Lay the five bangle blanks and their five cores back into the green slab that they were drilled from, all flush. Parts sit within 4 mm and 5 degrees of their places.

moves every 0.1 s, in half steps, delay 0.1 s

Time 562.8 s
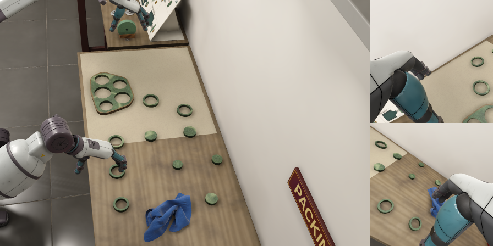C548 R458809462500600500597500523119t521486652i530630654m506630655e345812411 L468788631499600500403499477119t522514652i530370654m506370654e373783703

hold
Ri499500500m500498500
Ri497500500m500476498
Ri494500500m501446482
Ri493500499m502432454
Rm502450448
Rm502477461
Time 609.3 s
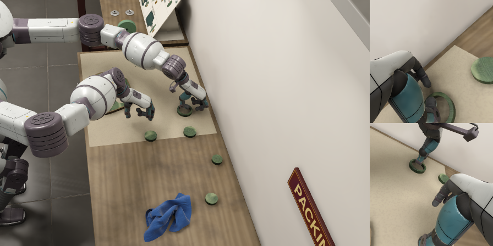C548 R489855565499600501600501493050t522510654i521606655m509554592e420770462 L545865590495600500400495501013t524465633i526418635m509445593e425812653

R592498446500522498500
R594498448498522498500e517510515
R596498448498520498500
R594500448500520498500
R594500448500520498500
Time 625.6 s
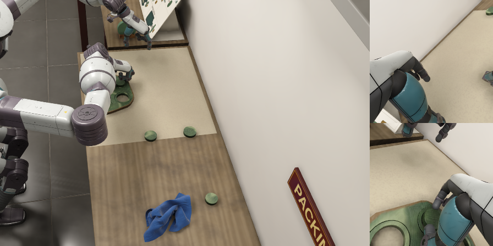C548 R460864625500600500590500544024t525526635i525585636m509556579e446797498 L476839666500600500401500511059t522496654i521388654m508446593e360802740

hold
hold
hold
hold
hold
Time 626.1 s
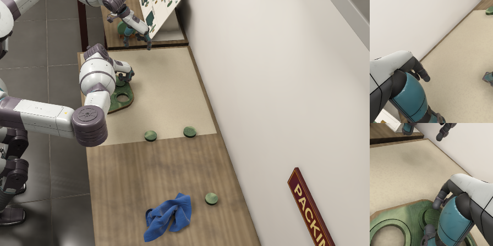C548 R460865625500600500590500544024t525526635i525585636m509556579e446798497 L477840666500600500401500511059t522496654i521388654m508446593e361802740

hold
R498498500
hold
hold
hold
hold
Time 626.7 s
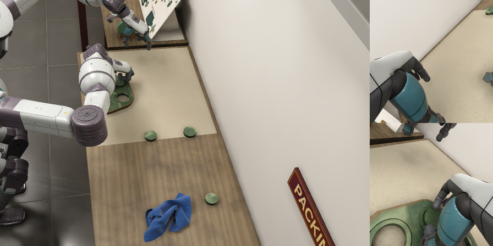C548 R460865625500600500590500544024t525526635i525585636m509556579e446798497 L476840666500600500401500511059t522496654i521388654m508446593e360802740

Rt499505498i501492497 Lt500503499i500497500
R500498500t500501500i500499500 Lt500506499i500494500
Rt500499500i500501500 Lt500506500
hold
Rt500498500i500502500
Rt500497499i499505499m500499505
R500498500t499494504i499508502m500500507
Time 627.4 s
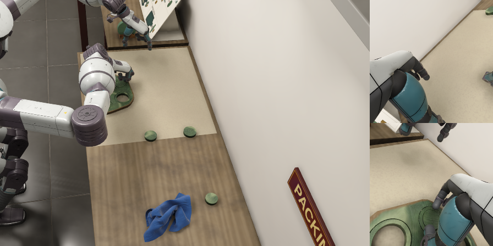C548 R460865625500600500590500544026t524525635i525586636m509556579e446797497 L476840666500600500401500511068t521503653i521382654m508446593e360802740

R502494498t496493510i498510508m500500507
R508486490500502500500t496491515i497510513m500500507
R517480475500506500500t498493513i497510516m500499506
R530482455500510500500t498488509i499507510m500499505
R541484436500512500500t497488505m500499503e480496449
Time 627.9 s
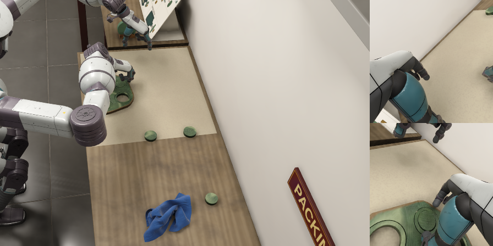C548 R462861622500600500591500541045t521514650i521603652m509555590e444795493 L476840666500600500401500511068t521503653i521382654m508446593e360802740

R551484424500514500500t503493502i500504501e475502435
R556486415500514500500t504499500i500504501m500500501e471504433
R558488413500514500500t503502500e469504435
R558490413500514498500t499502499e467504435 L500500498
R558494413498514498500e467504437 L505502488
